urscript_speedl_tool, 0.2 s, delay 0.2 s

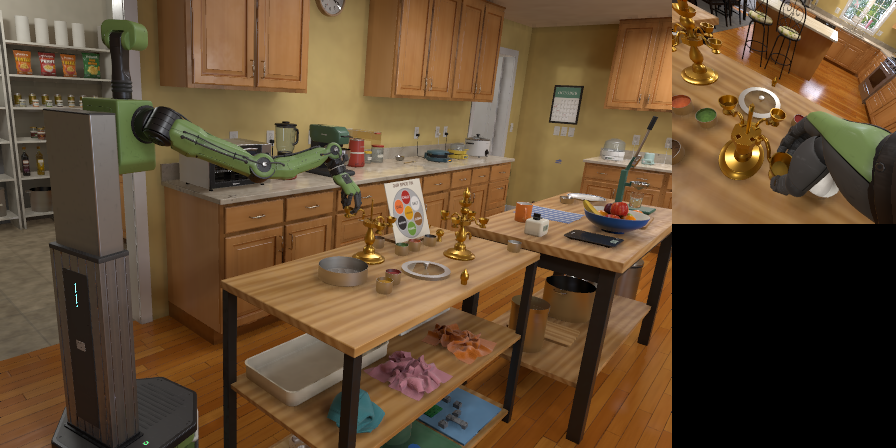R 75 426 1825, -1 97 24, 71 18 -68, 30, tips 15 23 125, 23 68 125, 6 68 125, -10 43 56. Base. Camera 640, 1 26 97, 100 -5 0

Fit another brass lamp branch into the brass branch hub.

speedl(in_tool([0.006, 0.013, 0.026, 0.04, 0.01, -0.07]), a=5)
rq_move(214)
set_thumb([0.000, 0.000, 0.000])
set_index([0.000, 0.000, 0.000])
set_middle([0.000, 0.000, 0.000])
set_ring([0.000, 0.000, 0.000])
set_base([0.000, 0.000, 0.00])
